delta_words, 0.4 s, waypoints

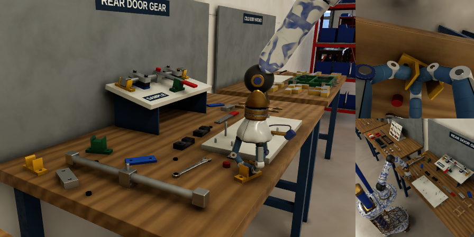R 203 359 775, -1 100 0, -78 -1 -63, 2, tips 0 -13 132, 6 5 131, -5 5 132. Base. Camera 376, 0 26 96, 100 0 0

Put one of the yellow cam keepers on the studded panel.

R up 25 ccw 1 close 2t500513491i485491487m515490485
